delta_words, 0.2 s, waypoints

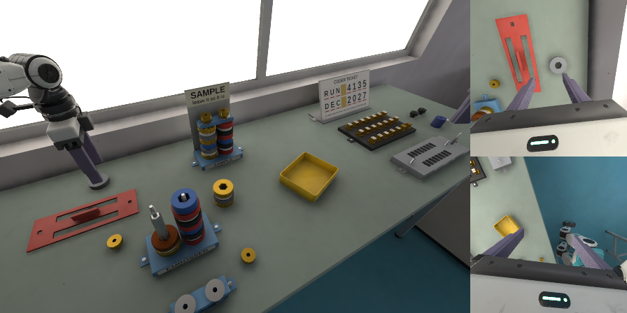R 346 156 201, 0 100 0, 5 0 -100, 128. L -379 395 397, 0 100 -1, -45 1 89, 73. Base. Head -4 41. Camera 1328, 0 66 75, 100 0 0

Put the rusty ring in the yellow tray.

R right 0 tipaway 0 L left 29 down 16 away 17 tipaway 1 ccw 1 B500500500 E501499
